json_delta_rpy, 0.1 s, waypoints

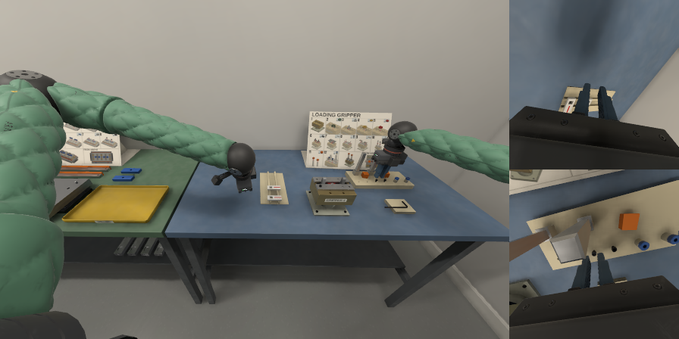R 884 -400 64, 0 0 -100, 21 -98 0, 14. L 627 173 114, 49 11 -87, 79 38 49, 15. Base. Camera 149 19 543, 79 19 -58, 23 -97 0

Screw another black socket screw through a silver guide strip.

{"right": {"position": {"x": 1.2, "y": -0.3, "z": -20.4}, "rotation": {"roll": 0.1, "pitch": -0.2, "yaw": -0.4}, "grip": 0.18}, "left": {"position": {"x": 0.3, "y": 1.1, "z": 0.4}, "rotation": {"roll": 0.0, "pitch": -0.1, "yaw": 0.0}}, "base": {"forward": -0.1, "left": 0.5, "turn_left": 0.0}}
